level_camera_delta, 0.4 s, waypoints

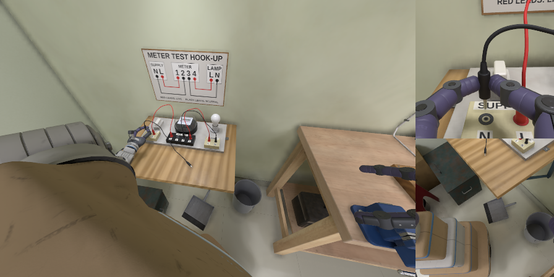R 295 248 112, -58 68 44, 71 16 69, 126, tips 0 -74 146, 0 74 147. L -377 552 630, 10 4 99, 100 0 -10, 5, tips 0 11 145, 0 -11 145. Base. Camera 647, 0 71 70, 100 0 0

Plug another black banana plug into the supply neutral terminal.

R500500501500500500500 L500518502501500499495t500476486i500535479 B500500500
